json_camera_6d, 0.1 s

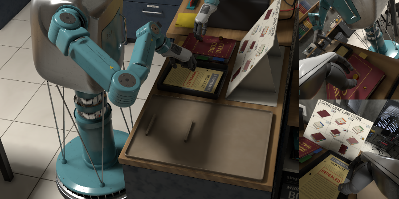R 132 -123 1794, 17 53 83, 93 18 -31, 37, tips 15 11 124, 15 82 126, 6 43 74. L 226 -283 2045, 5 77 63, 52 -56 64, 27, tips 15 -26 124, 24 -68 125, 6 -68 125. Base. Camera 1143, -5 -78 -63
{"right": {"position": [0.132, -0.123, 1.794], "rotation": [0.317, -0.825, 0.467, 0.933, 0.182, -0.310], "gripper": 0.037, "thumb": [0.015, 0.011, 0.124], "index": [0.015, 0.082, 0.126], "middle": [0.006, 0.043, 0.074]}, "left": {"position": [0.226, -0.283, 2.045], "rotation": [-0.850, -0.298, 0.434, 0.524, -0.563, 0.639], "gripper": 0.027, "thumb": [0.015, -0.026, 0.124], "index": [0.024, -0.068, 0.125], "middle": [0.006, -0.068, 0.125]}, "base": [0.000, 0.000, 0.000]}

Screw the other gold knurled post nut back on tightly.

{"right": {"position": [0.132, -0.123, 1.793], "rotation": [0.317, -0.825, 0.467, 0.933, 0.182, -0.310], "gripper": 0.037, "thumb": [0.016, 0.011, 0.124], "index": [0.015, 0.083, 0.126], "middle": [0.006, 0.044, 0.074]}, "left": {"position": [0.227, -0.277, 2.052], "rotation": [-0.889, -0.253, 0.382, 0.456, -0.585, 0.671], "gripper": 0.023, "thumb": [0.016, -0.030, 0.124], "index": [0.024, -0.066, 0.125], "middle": [0.006, -0.067, 0.125]}, "base": [0.000, 0.000, 0.000]}
